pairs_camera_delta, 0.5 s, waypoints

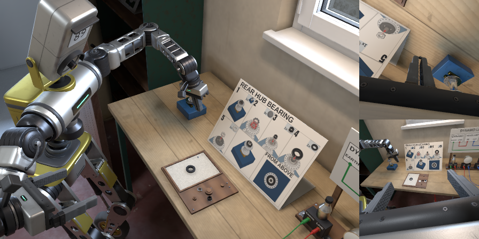R -221 144 719, 70 -24 68, 71 37 -60, 110. L 80 -50 1402, 25 74 63, -71 -30 63, 5. Base. Camera 1019, 0 -76 -65

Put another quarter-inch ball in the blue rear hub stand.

R: position x=+0 y=+0 z=+0 rotation rx=+0.0 ry=+0.0 rz=+0.0 | L: position x=-19 y=-113 z=+73 rotation rx=-3.9 ry=-23.7 rz=-9.4 grip=-5 | base forward=+0 left=+0 turn_left=+0.0
